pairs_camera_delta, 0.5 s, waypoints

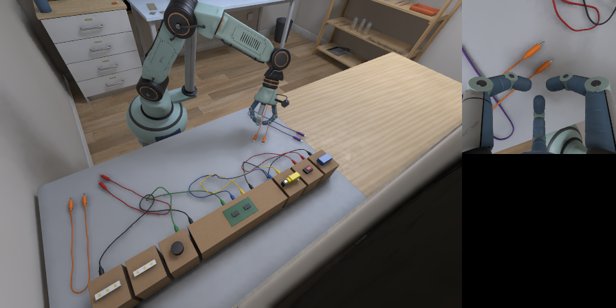R 115 -122 863, -21 88 43, -96 -10 -27, 24, tips 0 -20 132, 17 10 132, -17 10 133. Base. Camera 636, 6 -63 -78

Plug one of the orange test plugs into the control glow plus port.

position x=+3 y=+0 z=+3 rotation rx=+0.3 ry=+0.0 rz=+0.0 grip=+1 thumb thumb_x=+0 thumb_y=+0 thumb_z=+0 index index_x=+0 index_y=+0 index_z=+0 middle middle_x=+0 middle_y=+1 middle_z=-1 | base forward=+0 left=+0 turn_left=+0.0
